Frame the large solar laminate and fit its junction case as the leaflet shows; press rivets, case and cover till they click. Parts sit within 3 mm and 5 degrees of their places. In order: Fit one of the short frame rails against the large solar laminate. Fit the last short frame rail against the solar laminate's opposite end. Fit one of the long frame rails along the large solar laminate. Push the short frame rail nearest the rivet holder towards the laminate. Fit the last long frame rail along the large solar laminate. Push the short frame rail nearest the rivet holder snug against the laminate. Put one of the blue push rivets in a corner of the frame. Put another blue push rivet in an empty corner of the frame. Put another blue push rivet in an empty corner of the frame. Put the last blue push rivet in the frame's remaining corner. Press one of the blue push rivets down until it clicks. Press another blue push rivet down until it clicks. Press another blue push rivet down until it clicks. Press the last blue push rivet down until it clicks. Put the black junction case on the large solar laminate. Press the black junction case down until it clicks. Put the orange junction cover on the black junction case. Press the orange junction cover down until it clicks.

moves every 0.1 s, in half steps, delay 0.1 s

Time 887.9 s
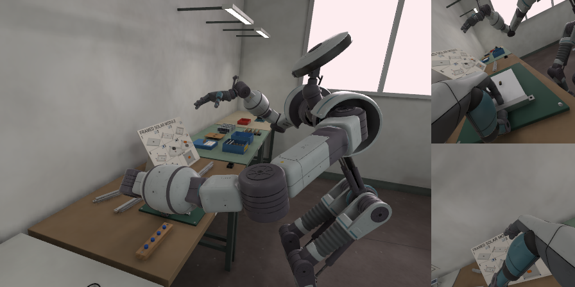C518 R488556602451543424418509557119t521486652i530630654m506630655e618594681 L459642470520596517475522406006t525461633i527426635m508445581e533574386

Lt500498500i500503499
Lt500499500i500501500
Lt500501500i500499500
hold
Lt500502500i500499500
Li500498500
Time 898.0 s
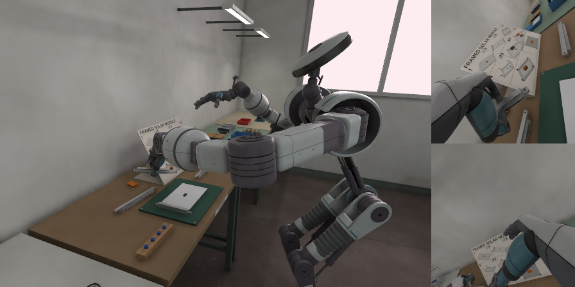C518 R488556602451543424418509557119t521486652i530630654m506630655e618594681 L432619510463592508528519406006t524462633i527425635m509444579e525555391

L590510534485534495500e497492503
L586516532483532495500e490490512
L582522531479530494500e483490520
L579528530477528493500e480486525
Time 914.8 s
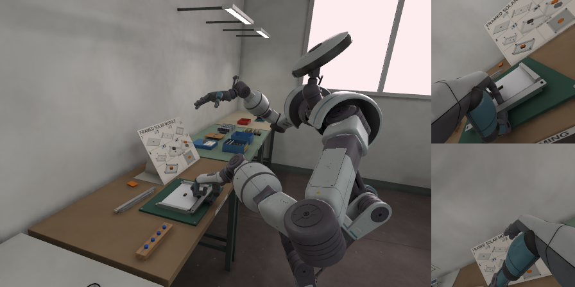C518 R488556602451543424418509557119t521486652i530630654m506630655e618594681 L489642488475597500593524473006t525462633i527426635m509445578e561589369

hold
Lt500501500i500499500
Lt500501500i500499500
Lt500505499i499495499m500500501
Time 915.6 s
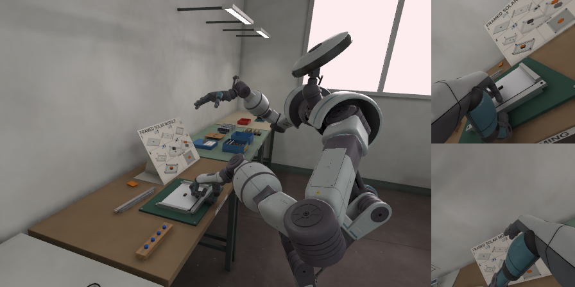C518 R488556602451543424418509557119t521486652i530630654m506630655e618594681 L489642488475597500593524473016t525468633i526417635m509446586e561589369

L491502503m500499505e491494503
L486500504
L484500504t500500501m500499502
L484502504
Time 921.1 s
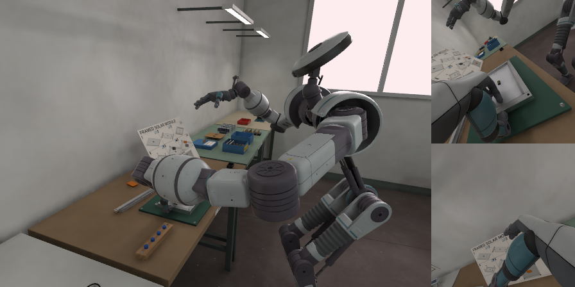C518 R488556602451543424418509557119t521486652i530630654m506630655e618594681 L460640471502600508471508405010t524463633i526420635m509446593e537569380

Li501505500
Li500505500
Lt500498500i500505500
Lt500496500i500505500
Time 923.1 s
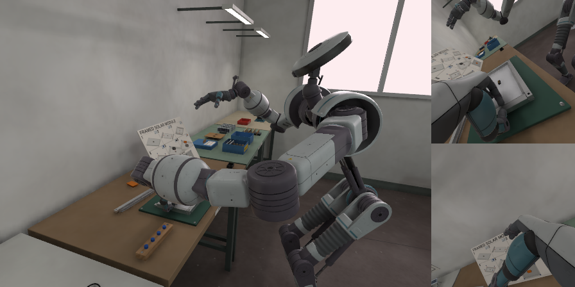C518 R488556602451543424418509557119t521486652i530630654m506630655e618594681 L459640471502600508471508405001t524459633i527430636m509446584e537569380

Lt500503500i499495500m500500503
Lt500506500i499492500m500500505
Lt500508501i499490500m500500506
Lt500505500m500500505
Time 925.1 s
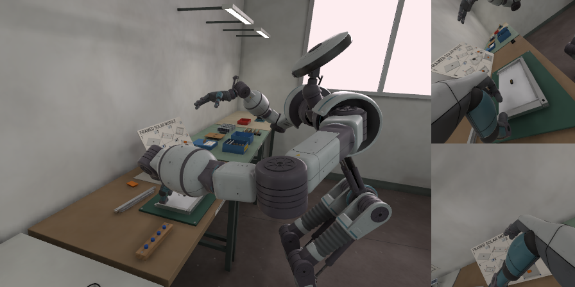C518 R488556602451543424418509557119t521486652i530630654m506630655e618594681 L454631473489599505491504401016t524467634i525416636m509446593e540564376

L471488512502466515500e512486487
L469490514505466512500
L468494515505466510500
L466494515506466508500
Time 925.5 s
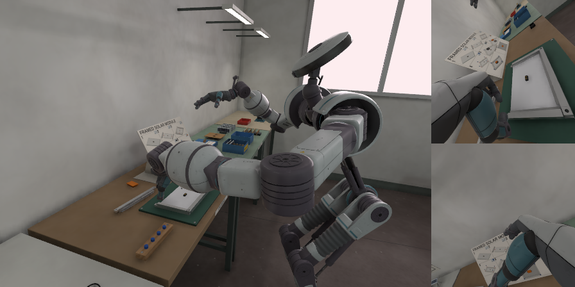C518 R488556602451543424418509557119t521486652i530630654m506630655e618594681 L448629475479598502512505401016t524467634i525416636m509446593e543561374

L466496515507464504500
L464500514510464503500
L464500516510464503500
L464502516508464500500e483494514
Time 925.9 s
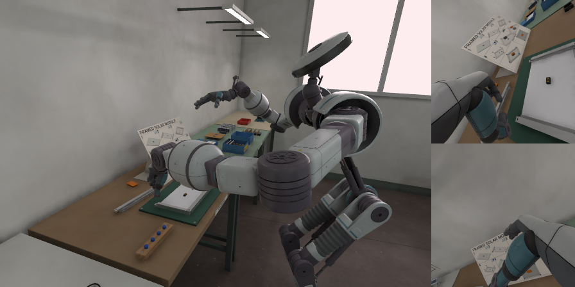C518 R488556602451543424418509557119t521486652i530630654m506630655e618594681 L439628479475597501541512410016t524467634i525416636m509446593e541560375

L464502516509464498500e480496517
L464502514507466496500
L464506514504466493500
L464508514502468488500
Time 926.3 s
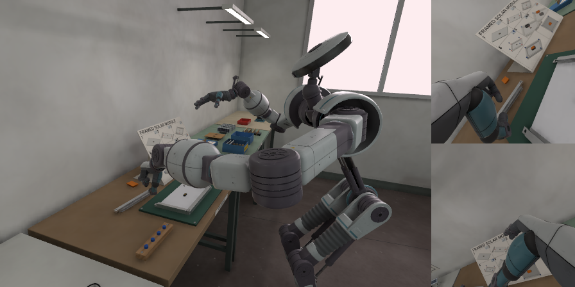C518 R488556602451543424418509557119t521486652i530630654m506630655e618594681 L432628482477597501561515422016t524467634i525416636m509446593e537560378

L465508512498468485500
L465508512498470480500
L467508513496472478500
L469510514495472475500e454486555
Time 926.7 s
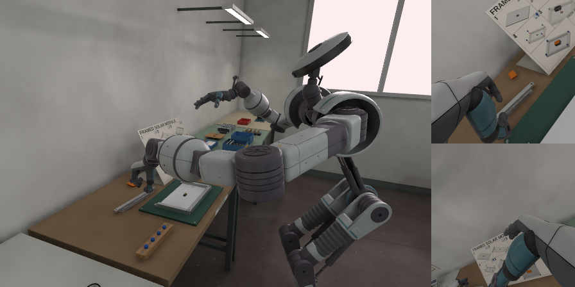C518 R488556602451543424418509557119t521486652i530630654m506630655e618594681 L424629485491600497581505441016t524467634i525416636m509446593e529561387

L469510512494474477500
L472508510496476480500
L479510508496480484500
L486516504498488491500
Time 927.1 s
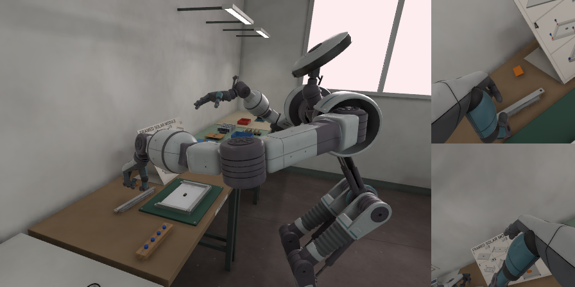C518 R488556602451543424419509557119t521486652i530630654m506630655e618594681 L419632487509599494590489458016t524467634i525416636m509446593e520559398

L496522501
L500516500
L500506500
hold
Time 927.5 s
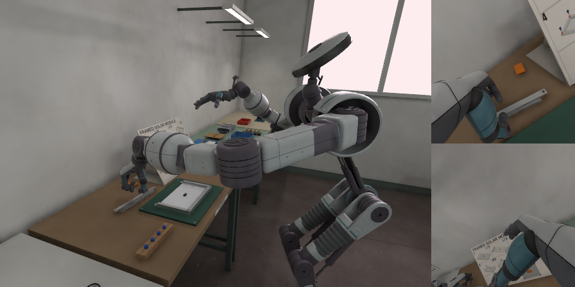C518 R488556602451543424418509557119t521486652i530630654m506630655e618594681 L418635487512599494591487461016t524467634i525416636m509446593e518561402

L500500500498500499500
hold
hold
L500514500
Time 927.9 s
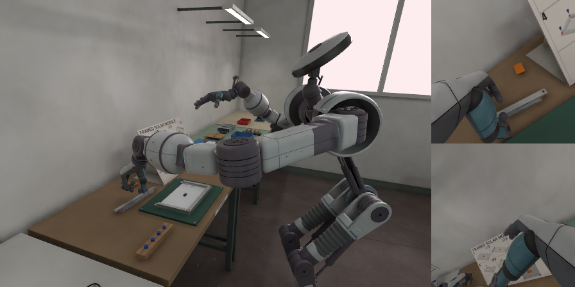C518 R488556602451543424418509557119t521486652i530630654m506630655e618594681 L418635488512599493591486461016t524467634i525416636m509446593e518561402

L502528501
L502536499
L501534498e501512502
L498528501e498508506
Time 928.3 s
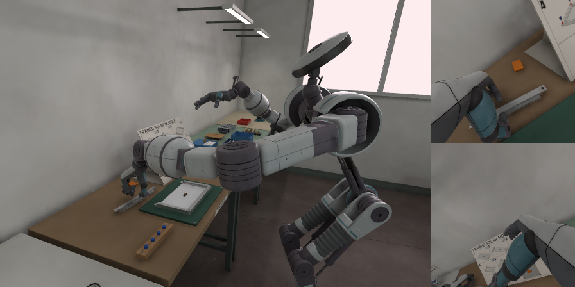C518 R488556602451543424418509557119t521486652i530630654m506630655e618594681 L418641487512599493591486461016t524467634i525416636m509446593e518563403

L494518505502500501500e496506507
L489510507
L481502509
L478498510i500500499
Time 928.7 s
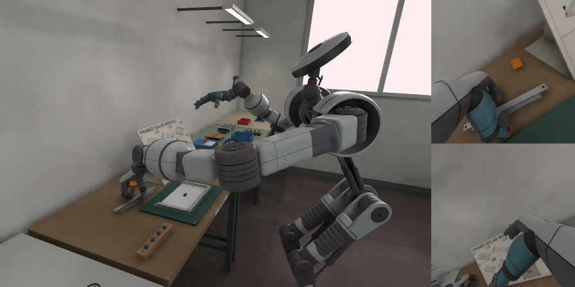C518 R488556602451543424418509557119t521486652i530630654m506630655e618594681 L416644489512599494591486461016t524467634i525416636m509446593e517565405

L482500511
L488500505
hold
L500500500
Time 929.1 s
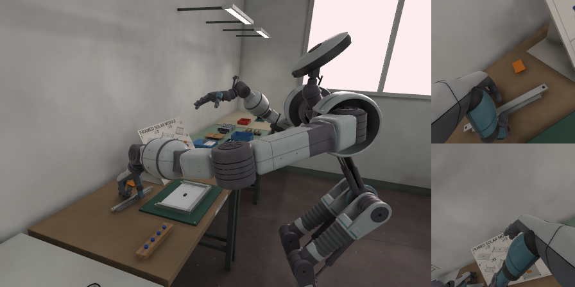C518 R488556602451543424418509557119t521486652i530630654m506630655e618594681 L413644490512599494591486461016t524467634i525416635m509446593e515565408

hold
hold
L502502499498500506500
L507502496498500512500
L510502495501502517500
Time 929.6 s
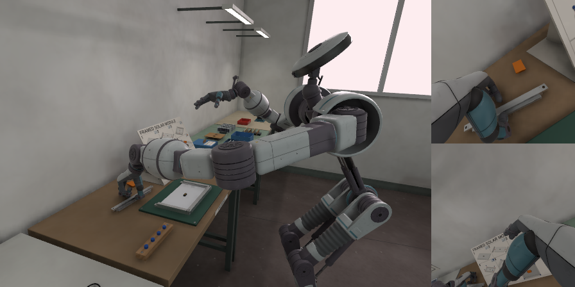C518 R488556602451543424418509557119t521486652i530630654m506630655e618594681 L413644490510599493591488461016t524467634i525416635m509446593e516565408

L510504495501502519500
L509508497500500515500
L504510499
hold
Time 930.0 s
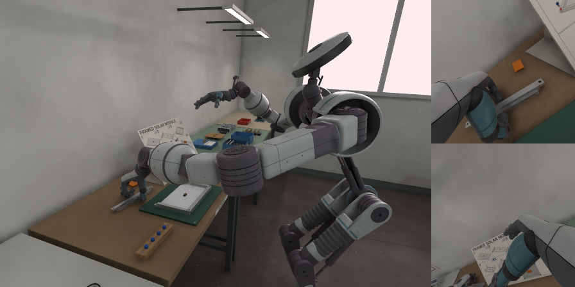C518 R488556602451543424418509557119t521486652i530630654m506630655e618594681 L414645489498600493592499460016t524467634i525416635m509446593e519567402

Li500500501
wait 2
Lt500497500i500502501
L500504500t500495500i500504501
Li500505501
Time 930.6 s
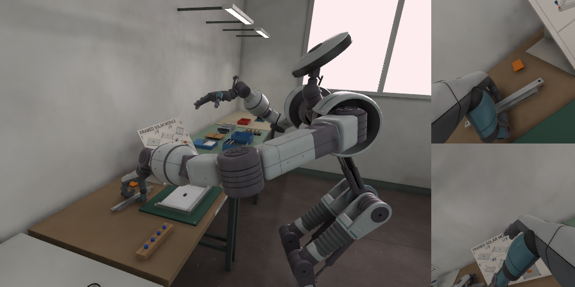C518 R488556602451543424418509557119t521486652i530630654m506630655e618594681 L414646489497600494592500461015t524467634i526417635m509446593e519567402

Li500505500
Li500505500
Lt500498499i500505500
Lt500502499i500501500
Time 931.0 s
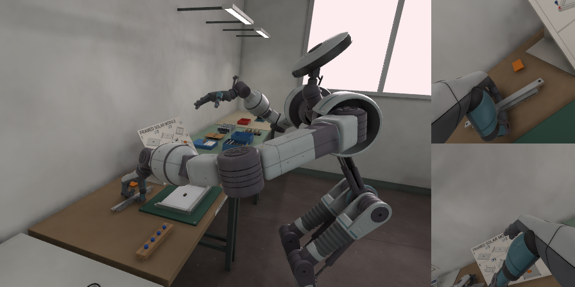C518 R488556602451543424418509557119t521486652i530630654m506630655e618594681 L414646489497600494592500461008t524462634i526423635m509446593e519567402

Lt501498498i501502499m500500498
Lt501494497i501505497m500501496
Lt501493497
L500496500t501492498i501507498m500500496
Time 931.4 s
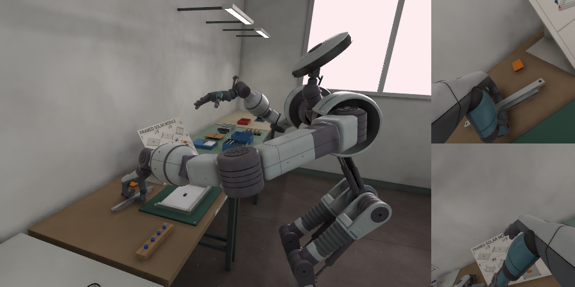C518 R488556602451543424418509557119t521486652i530630654m506630655e618594681 L414646489498600494592500461006t524462632i527425634m509446590e519567402

L500488500m500500496e498486499
L502474501499500502500m500500496
L506462502501500502500i501508497m500500496
L519454506503498505500m500500496
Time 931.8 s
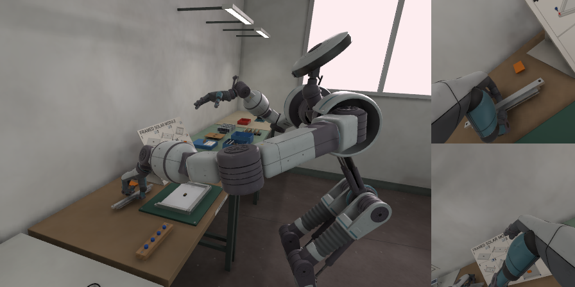C518 R488556602451543424418509557119t521486652i530630654m506630655e618594681 L414643489497600493592500461005t524461633i527425635m509446586e519565401

L538444512505496510500
L556438517509496513500m500499497
L565438520509494513500e530484457
L566448522506494508500
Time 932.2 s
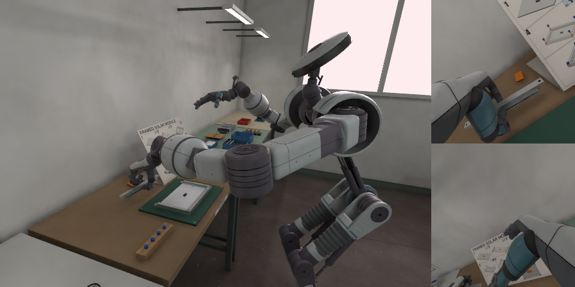C518 R488556602452543424418509557119t521486652i530630654m506630655e618594681 L424630492489599498593510464006t524461633i527425635m509446581e524563394

L563466525501494498500m500499498
L558492524495494488500
L551514524492496479500
L547530523490496472500e474486532
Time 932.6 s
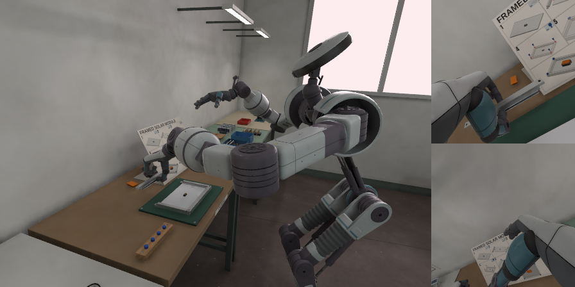C518 R488556602451543424418509557119t521486652i530630654m506630655e618594681 L437624497491600497594508468006t524461633i527425635m509444579e527560390

L546536522486494469500
L542534521486494471500
L535532517489496474500
L524530511493498481500
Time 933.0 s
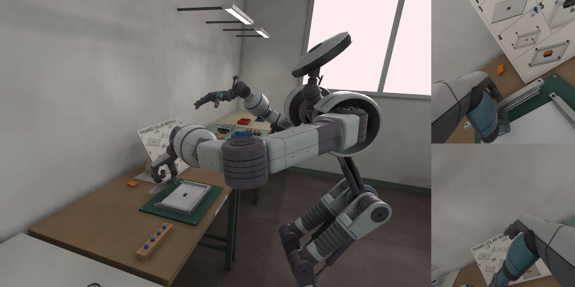C518 R488556602451543424418509557119t521486652i530630654m506630655e618594681 L448632501512599488595485472006t524461633i527425635m509444578e521559397

L511528505497500491500
L504522501
L500510500498500499500
hold
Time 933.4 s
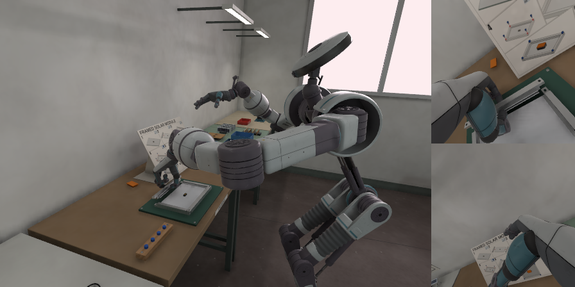C518 R488556602451543424418509557119t521486652i530630654m506630655e618594681 L450637502519597486594478473006t524461633i527425635m509444578e519561400

hold
L500498500i502509496
hold
L500500500502500501500
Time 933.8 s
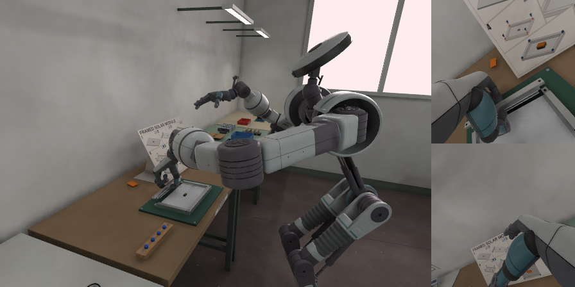C518 R488556602451543424418509557119t521486652i530630654m506630655e618594681 L450637502519597485594478473006t524461633i527425635m509444578e519561401

L498508499502502499500
L494516500504502499500
L494520500
L498518499e500502500
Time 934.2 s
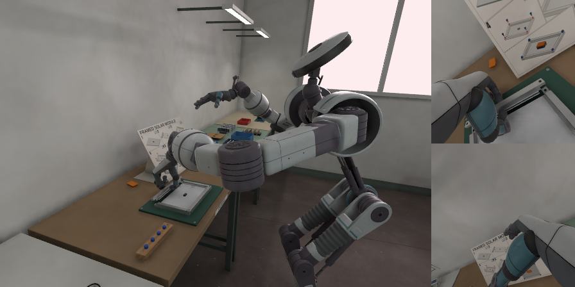C518 R488556602451543424418509557119t521486652i530630654m506630655e618594681 L450639502519597487593478472006t524461633i527425635m509444578e519562401

L500510500500502500500
L500502500
L502500499500500500500
hold
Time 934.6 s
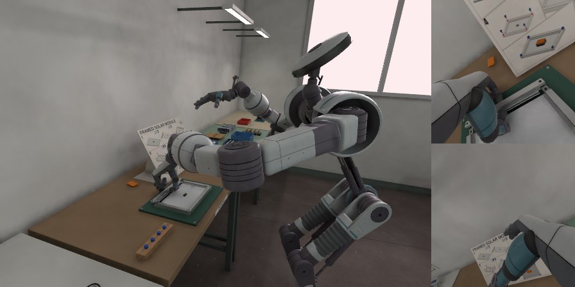C518 R488556602451543424418509557119t521486652i530630654m506630655e618594681 L449641502519597487593478471006t524461633i527425635m509444578e519563401

L500500500t501495499i501507497
Lt500498500i500502499
Lt500501500i500499500
L500500500
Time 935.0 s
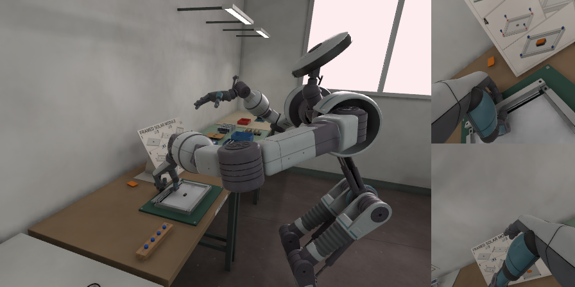C518 R488556602451543424418509557119t521486652i530630654m506630655e618594681 L450641502519597487593478471007t524462633i527425636m509444578e519563401

Lt500501499i500499500
hold
Lt500503499i500497499
Lt500506500i499493499m500501505
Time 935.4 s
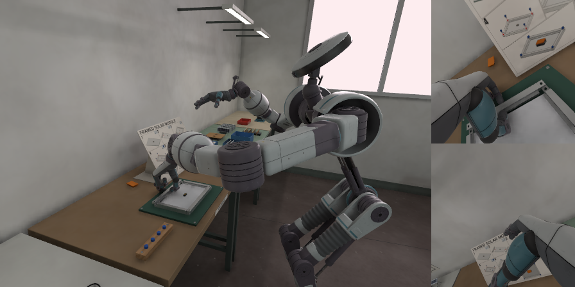C518 R488556602451543424418509557119t521486652i530630654m506630655e618594681 L450641502519597487593478471009t524463633i527424636m509444578e519563401

Lt500504501m500500507
Li499496500m500499509
Lm500500508
L505500497m500501506
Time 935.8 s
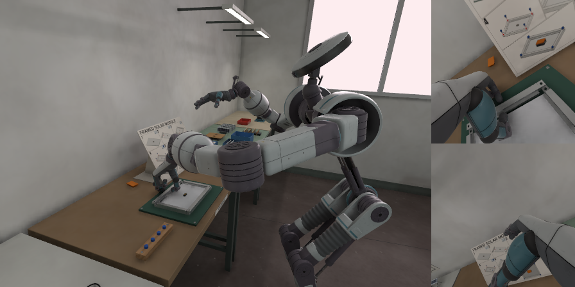C518 R488556602451543424418509557119t521486652i530630654m506630655e618594681 L450641502519597487593478471017t524468633i526417635m509444587e519563401

L509500497m500501504
L512500495
L514500496
L514500496m500500501
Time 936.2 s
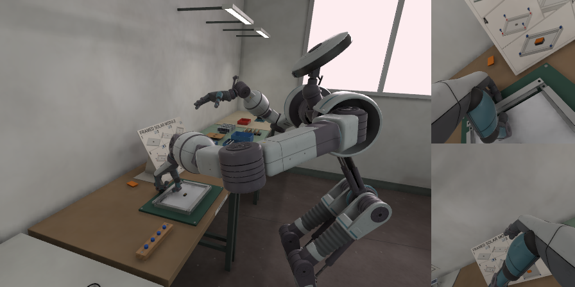C518 R488556602451543424418509557119t521486652i530630654m506630655e618594681 L451641501519597487593478471016t524468633i526417635m509446592e520563399

L514500496
L514500496
L512500495
L507500498
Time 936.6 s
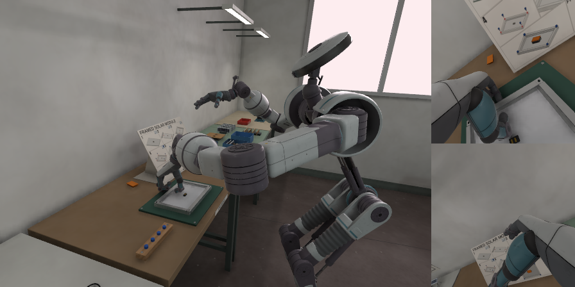C518 R488556602451543424418509557119t521486652i530630654m506630655e618594681 L454641500519597487593478471016t524468633i526416635m509446593e522563397

hold
hold
hold
L498488499
L494474498
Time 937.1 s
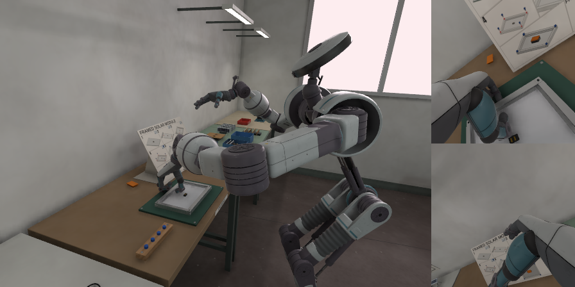C518 R488556602451543424418509557119t521486652i530630654m506630655e618594681 L455641500519597487593478471017t524468633i526415635m509446593e522563397

L496464493503500505500i500502500
L501464482505500512500i500501500e519482470
L508470461508500521500
L510476445510498528500i500499500
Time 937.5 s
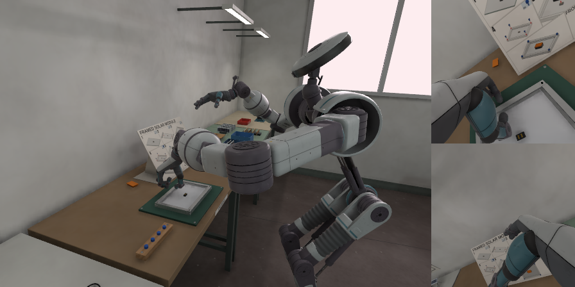C518 R488556602451543424418509557119t521486652i530630654m506630655e618594681 L454635498515598489594483471016t524468633i526417635m509446593e524560394

L515482436514498531500
L514484433512500531500
L514494427506500521500e575502433
L511502422500500508500e562488446
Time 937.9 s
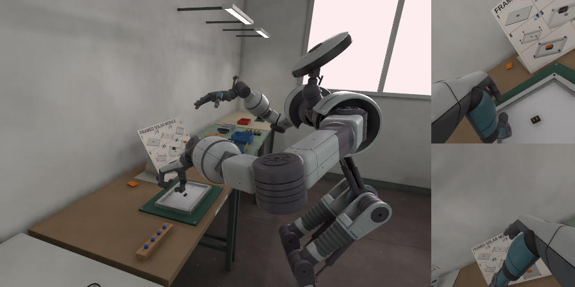C518 R488556602451543424418509557119t521486652i530630654m506630655e618594681 L456630484490599498595509471016t524468633i526416635m509446593e539562377

L507514416493500496500e551484457
L506524418490502486500e536486471
L504534439491500487500e519496487
L502540465494500492500e508502494
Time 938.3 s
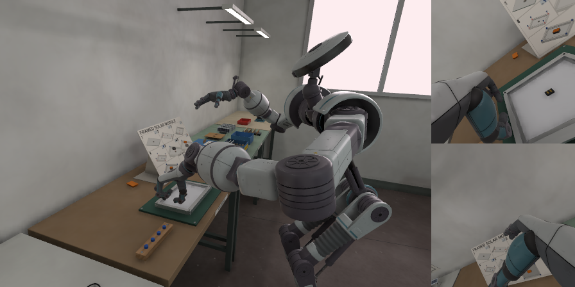C518 R488556602451543424418509557119t521486652i530630654m506630655e618594681 L458632468493600494595505470016t524468633i526416635m509446593e550559368

L500540485
L501534498
L502524507
L503510511
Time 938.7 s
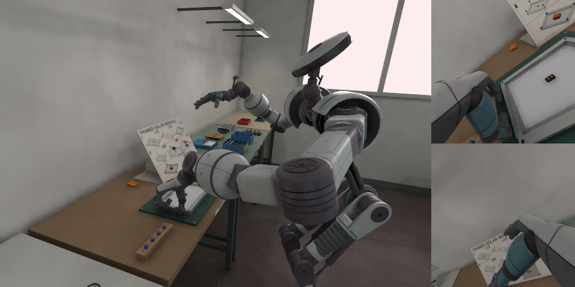C518 R488556602451543424418509557119t521486652i530630654m506630655e618594681 L458641463496600491595501470016t524468633i526416635m509446593e551561367

L504502514
L504502514
L503500509
hold
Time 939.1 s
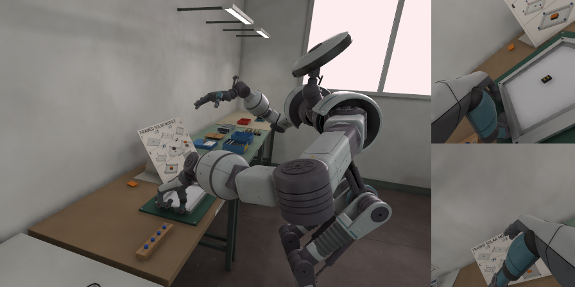C518 R488556602451543424418509557119t521486652i530630654m506630655e618594681 L459642465496600491595501470016t523468633i526416635m509446593e550562368

Lt501499500
hold
hold
hold
L499490498t501497500i500503500
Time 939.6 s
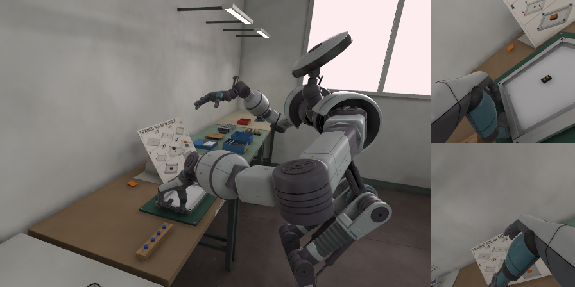C518 R488556602451543424418509557119t521486652i530630654m506630655e618594681 L459642466496600491595501470016t523467633i526416635m509446593e550562368

L498476493t501499500i500501500
L498466485502494501500t500497499i500503499m500500498
L499462475503488503500t501495498i501505498m500501496
L500466458506482506500t500501500i500501500m500500501e532484476
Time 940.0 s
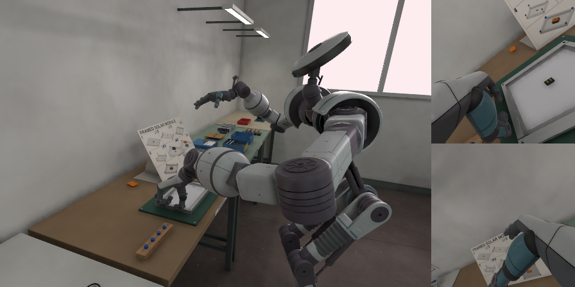C518 R488556602451543424418509557119t521486652i530630654m506630655e618594681 L459639465496600491596501471013t524465633i526418635m509446593e551561367

L500470444508474507500t500499501i500501501m500500502
L501476434508468507500t499500500i500501500m500500501
L502482432508466507500t500501500i500501500m500500501
L502492432505466504500t500500499
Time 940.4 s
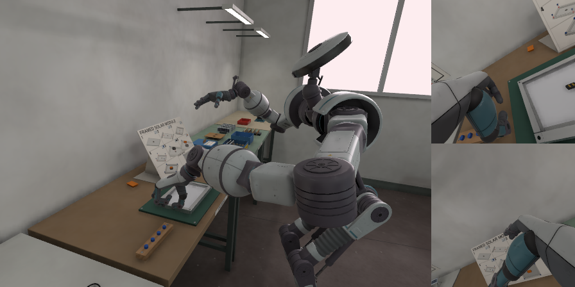C518 R488556602451543424418509557119t521486652i530630654m506630655e618594681 L459631453492600496599507490010t524463633i526421635m509446592e560559361

L501500434503468503500t500497499i500503499m500500498
L501506442502472501500t500500501i500500501m500499500e519496491
L499508454500476500500t500497500i500503500m500500499e510494495
L498514472498486499500t500501501i500498501m500500501
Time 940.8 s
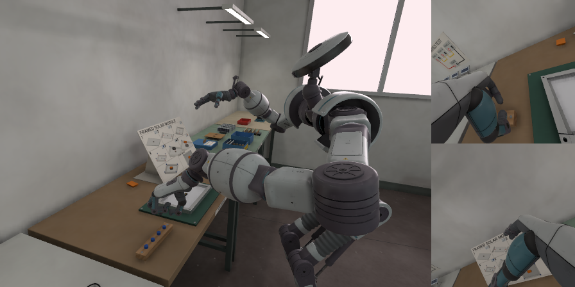C518 R488556602451543424418509557119t521486652i530630654m506630655e618594681 L459630439491600498599509514007t524462632i526423634m509446591e567559358

L501524490498494499500
L501516498
hold
hold
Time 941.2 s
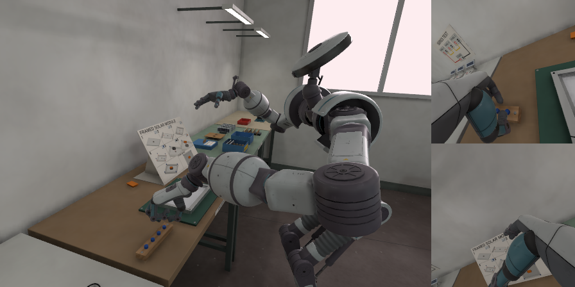C518 R488556602451543424418509557119t521486652i530630654m506630655e618594681 L459634435491600497597510521009t524463633i526421635m509446592e567560357

hold
L499510502
L499520502
L500526500
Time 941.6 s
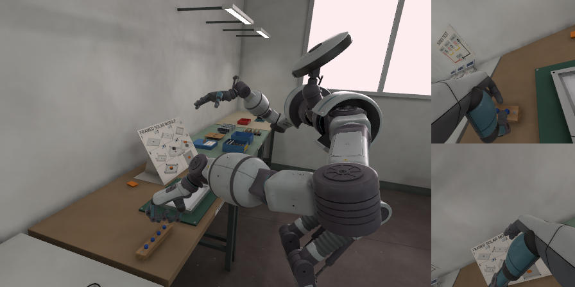C518 R488556602451543424418509557119t521486652i530630654m506630655e618594681 L459635435491600497597510521009t524463633i526421635m509446592e567560358

L501528498
L501524498
L500518500
hold
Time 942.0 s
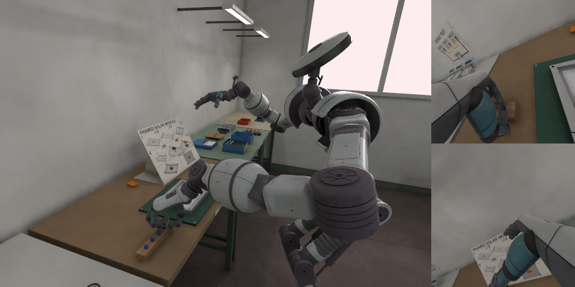C518 R488556602451543424418509557119t521486652i530630654m506630655e618594681 L459640435491600497597510521009t524463633i526421635m509446592e567562358

hold
hold
Lt500497501i500504500
Lt500495501i500505500
Li500505500
